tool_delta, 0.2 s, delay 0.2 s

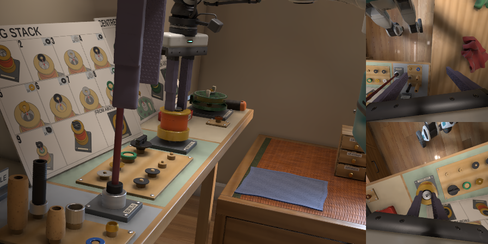R 12 277 1191, 0 100 0, -69 0 -72, 29. L -38 115 577, 0 100 0, -11 0 -99, 128. Base. Camera 380, 3 26 97, 99 -10 0

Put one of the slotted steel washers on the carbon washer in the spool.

R500500500500500500515 B500500500
